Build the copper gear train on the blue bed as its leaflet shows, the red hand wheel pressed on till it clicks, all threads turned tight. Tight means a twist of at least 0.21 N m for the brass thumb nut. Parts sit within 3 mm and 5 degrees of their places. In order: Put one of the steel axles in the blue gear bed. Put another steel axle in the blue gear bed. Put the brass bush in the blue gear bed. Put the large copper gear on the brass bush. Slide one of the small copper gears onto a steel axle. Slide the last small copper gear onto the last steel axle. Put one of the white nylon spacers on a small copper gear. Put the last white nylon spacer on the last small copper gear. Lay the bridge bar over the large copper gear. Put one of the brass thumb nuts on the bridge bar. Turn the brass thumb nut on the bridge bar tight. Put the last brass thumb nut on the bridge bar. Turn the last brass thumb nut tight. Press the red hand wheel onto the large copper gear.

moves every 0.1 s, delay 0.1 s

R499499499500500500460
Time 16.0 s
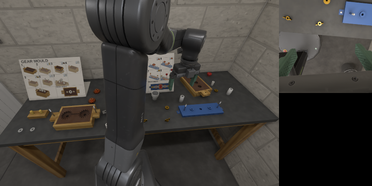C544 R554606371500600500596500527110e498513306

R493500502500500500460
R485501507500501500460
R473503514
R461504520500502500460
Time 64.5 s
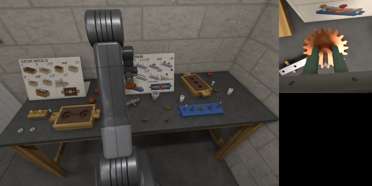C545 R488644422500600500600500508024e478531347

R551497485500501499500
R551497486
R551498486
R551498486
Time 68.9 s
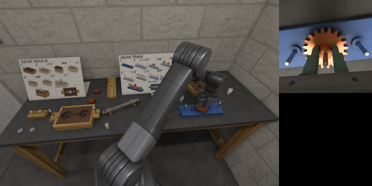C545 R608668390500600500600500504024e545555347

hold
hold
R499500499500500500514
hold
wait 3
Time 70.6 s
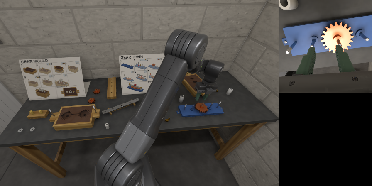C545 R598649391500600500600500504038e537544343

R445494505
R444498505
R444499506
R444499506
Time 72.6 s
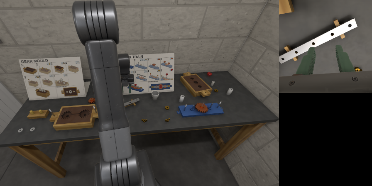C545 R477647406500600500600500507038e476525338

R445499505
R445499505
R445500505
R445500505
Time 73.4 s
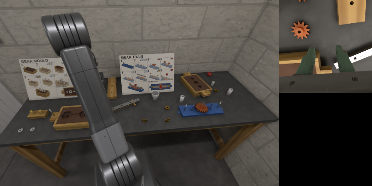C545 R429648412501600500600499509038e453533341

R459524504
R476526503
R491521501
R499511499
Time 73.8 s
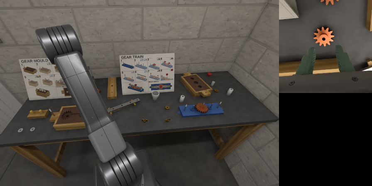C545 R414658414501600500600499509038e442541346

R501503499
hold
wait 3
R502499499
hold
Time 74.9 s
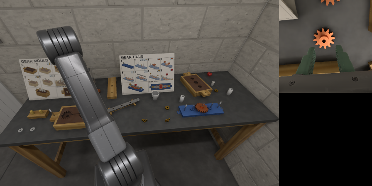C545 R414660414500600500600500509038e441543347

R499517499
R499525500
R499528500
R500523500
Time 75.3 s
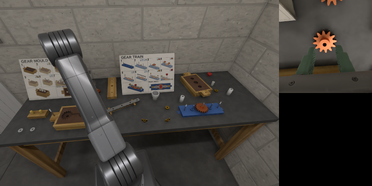C545 R414665414500600500600500509038e439546350

R500515499
R501507499
R501502499
hold
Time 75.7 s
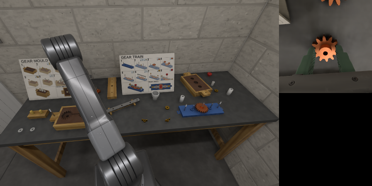C545 R413674414500600500600500509038e437550352

R501499499500500500462
hold
hold
hold
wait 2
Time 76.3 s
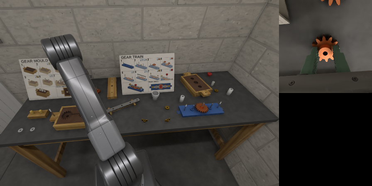C545 R413674414500600500600500509023e437550352

hold
hold
R501489500
R501477500
R502462499
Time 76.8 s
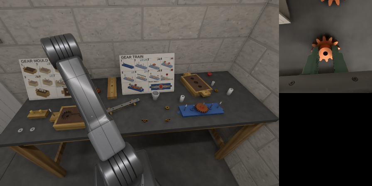C545 R414671414500600500600500509023e438550352

R505452498
R514449498500499500500
R525454497
R538465494500499500500
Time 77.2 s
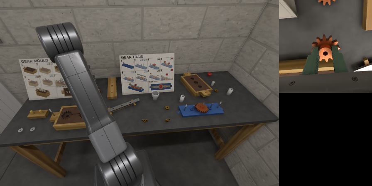C545 R418652413500600500600500510023e444540345

R547477493500498500500
R552488493500498500500
R554495492500498500500
R554498492500498499500
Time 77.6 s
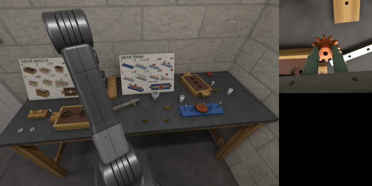C545 R438644411500600500599500512023e456530339

R554498492500498499500
R554499492500498500500
R554499492500498500500
R554499492500498499500
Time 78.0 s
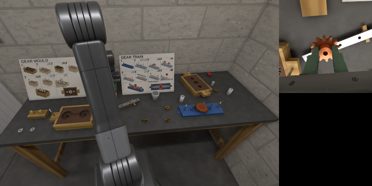C545 R461644407499600500599500515023e467526336

R554499492500498499500
R554499492500498500500
R554498492500498500500
R553498492500498499500
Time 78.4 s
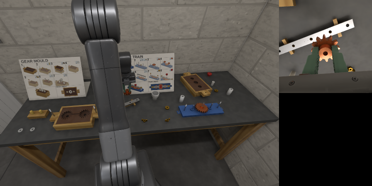C545 R485644404499600500598501518023e477523335

R553499492500498499500
R553499492500498500500
R554499492500498500500
R554498491500498499500
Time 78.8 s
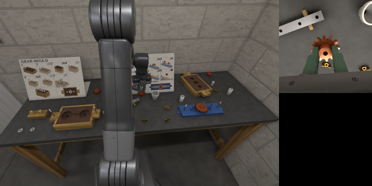C545 R508644400499600500598501522023e487523334

R553498491500498499500
R553499492500498499500
R553499492500498500500
R553499492500498500500
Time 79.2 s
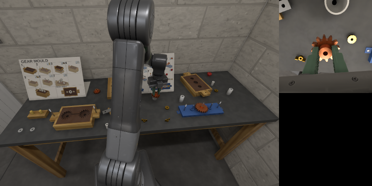C545 R532644397500600500597500525023e497524335

R553498492500498499500
R553499492500498499500
R553498492500498499500
R553498492500498499500
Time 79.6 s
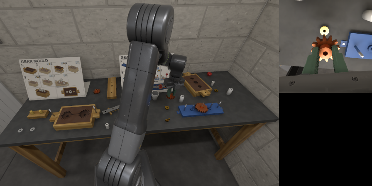C545 R555644393500600500596500528023e509527336

R552499492500498500500
R552501492500498500500
R551504492500498499500
R547513492500498499500
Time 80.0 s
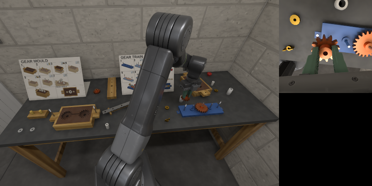C545 R579644390500600500595500531023e521532338

R539521493500498500500
R524523496
R509519498
R501510499
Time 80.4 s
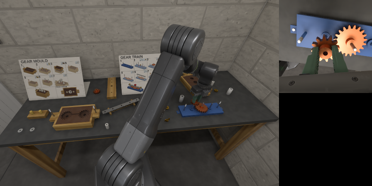C545 R593653388499600500594501533023e532540341

hold
R499499499
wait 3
R498498499
R497498499
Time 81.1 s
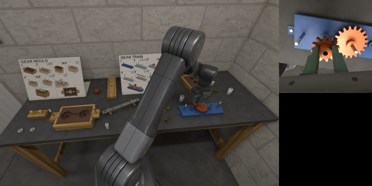C545 R593655388500600500594500533023e534542342

hold
R499499499
hold
hold
R499501499
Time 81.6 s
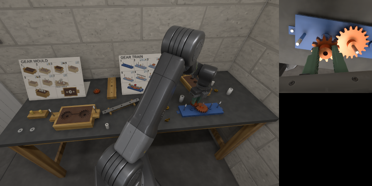C545 R592655388500600500594500533023e533541342

R500503499
R500505500
R500505500
R499505499
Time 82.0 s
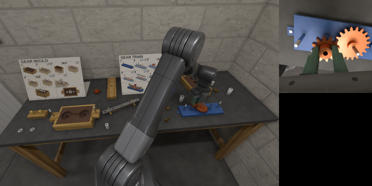C545 R593658388500600500594501533023e534542343

R499504499
R499502499
hold
hold
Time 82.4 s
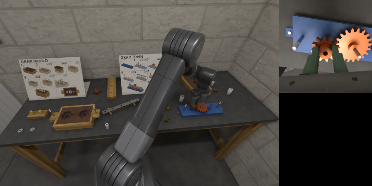C545 R593660388500600500594500533023e535543344

R499505499
R499511499
R499514499
R499512499
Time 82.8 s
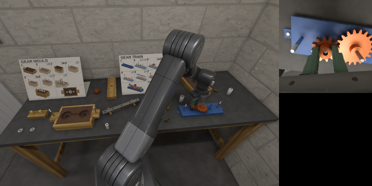C545 R592663388500600500594500533023e535545345

R499510499
R500509499
R500505499
hold
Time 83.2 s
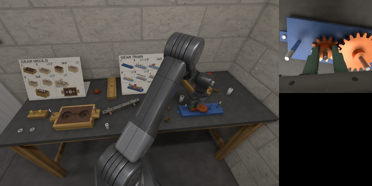C545 R593668388500600500594500533023e537547347

hold
R499501500500500500515
hold
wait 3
R499499499
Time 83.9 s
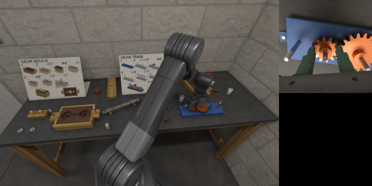C545 R593668388500600500594500533038e537548347

hold
hold
R500488499
R498476499
R491463501
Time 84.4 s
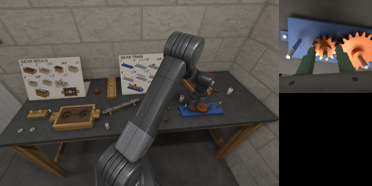C545 R592665388500600500594500533038e536547346

R482458504
R468463508500501500500
R455475512500502500500
R448487514500502500500
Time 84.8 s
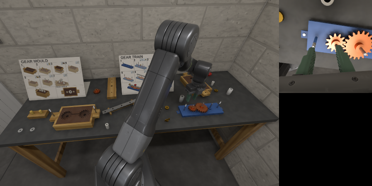C545 R585651390500600500595500532038e528537342

R446494514500502500500
R446498514500502500500
R446499514500502500500
R446500514500502501500
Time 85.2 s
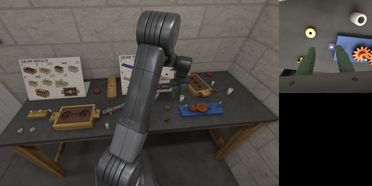C545 R559647398501600500596500529038e515531341

R446499514501502501500
R446499514501502500500
R446499513500502500500
R446499514500502500500
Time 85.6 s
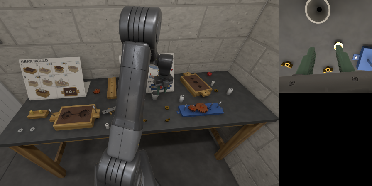C545 R536647404501600500597499526038e503529342

R446499514500502501500
R446499513500502501500
R446500513500502500500
R446500514501502500500
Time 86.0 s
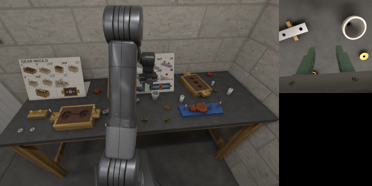C545 R512647411500600500597500523038e492528344

R446499514501502501500
R446499514500503501500
R446499514
R446499514500502500500
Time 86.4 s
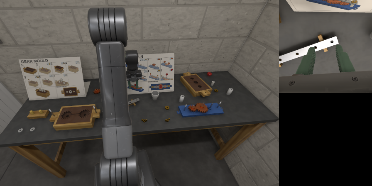C545 R489647418500600500598500519038e481530346

R447499513
R447499513501502501500
R447500514501503501500
R446500514
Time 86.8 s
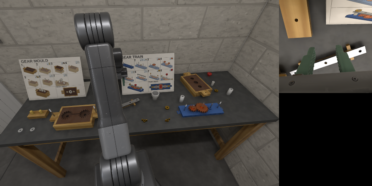C545 R466647424500600500599500516038e470533349

R446499514500502500500
R447499514500502500500
R447500514500502501500
R447502514500502501500
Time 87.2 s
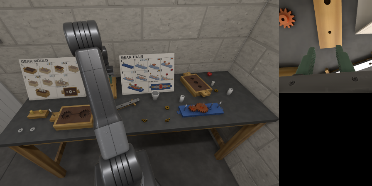C545 R445647430501600500599499513038e458540353

R449505514500502501500
R454515512501502500500
R461524510
R476525506500501501500
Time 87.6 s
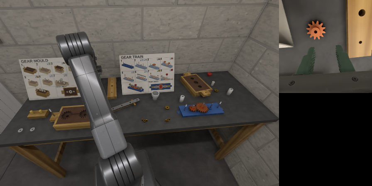C545 R421652437501600500600499510038e446550357

R491521502
R499512500
hold
hold
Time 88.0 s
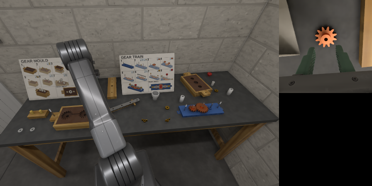C545 R416660438500600500600500509038e442557361

hold
hold
hold
R502499499
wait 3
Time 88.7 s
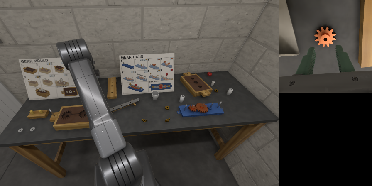C545 R416660438500600500600500509038e442557361

R501508501
R501517502
R501525502
R500526502
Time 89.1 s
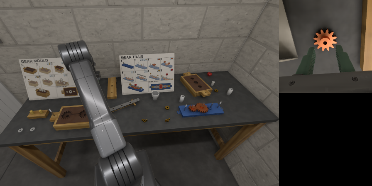C545 R417665439500600500600500509038e441559362

R500523501
R501516500
R501507499
R501501499
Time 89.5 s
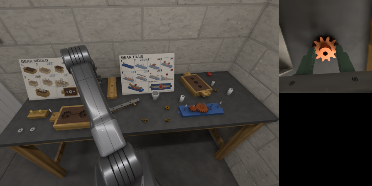C545 R417674440500600500600500509038e440565365

hold
R501499499500500500462
hold
hold
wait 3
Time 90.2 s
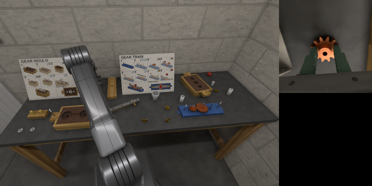C545 R417674440500600500600500509024e440565366

hold
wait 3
R500489500
R500477499
R502462499
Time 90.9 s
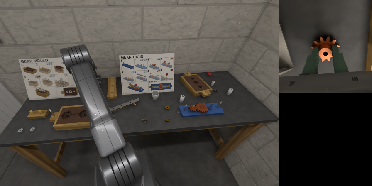C545 R417672440500600500600500509023e440564365

R505453498
R513450497
R524454494
R537464491
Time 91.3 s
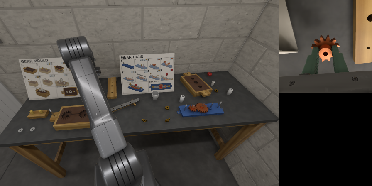C545 R420652439500600500600500509023e444554360

R546476490
R550488489500499500500
R552495488
R553497487
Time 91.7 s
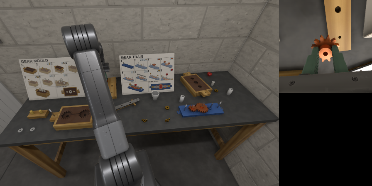C545 R440644434500600500600500510023e455543354

R553498487
R552499487
R552499487
R552498488
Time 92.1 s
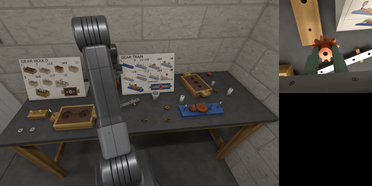C545 R460644430499600500600500510023e466536351

R552498488
R552499487
R553499487
R552498487500499499500
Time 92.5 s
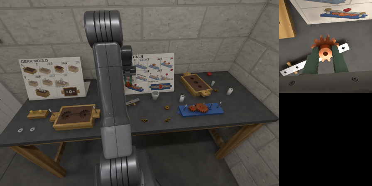C545 R483644424499600500600501510023e477532348

R552498488
R552498487
R552499487
R551499488
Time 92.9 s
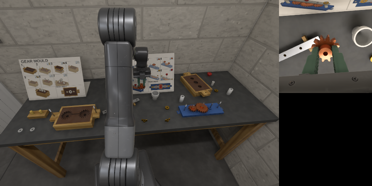C545 R506644419500600500599500511023e487530346

R551499488
R552498487
R552498487
R552499487
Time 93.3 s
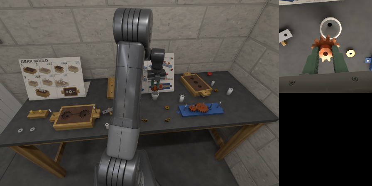C545 R531644413500600500599500511023e498530345

R551499487500499500500
R551498487
R551498488
R551499487
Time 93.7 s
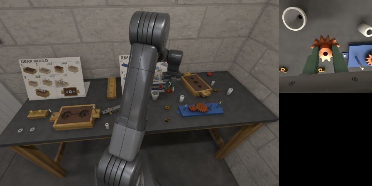C545 R551644408499600500599501512023e509532345

R551498487
R552498487
R551499487
R551498487
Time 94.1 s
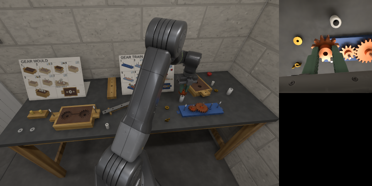C545 R574644403499600500599501512023e521536345

R551498487
R552498487
R552499488500499499500
R551501488
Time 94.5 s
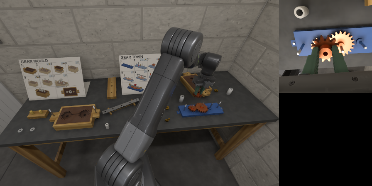C545 R600644397500600500599500512023e533543344

R549504487
R545513488
R538521490
R523523494
